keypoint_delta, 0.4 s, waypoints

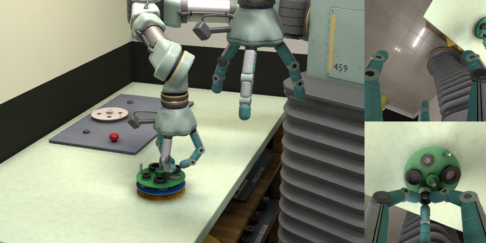R -22 567 1245, 0 100 0, 39 0 92, 18, tips 0 -17 133, 15 9 133, -15 8 133. L 115 308 962, 0 100 0, -70 0 72, 142, tips 0 82 147, 71 -41 147, -71 -41 147. Base. Camera 1430, 0 34 94, 100 1 0

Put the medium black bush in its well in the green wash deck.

R498512498506499514494499487t500504497i495497497m505496496 L500500500 B500500500
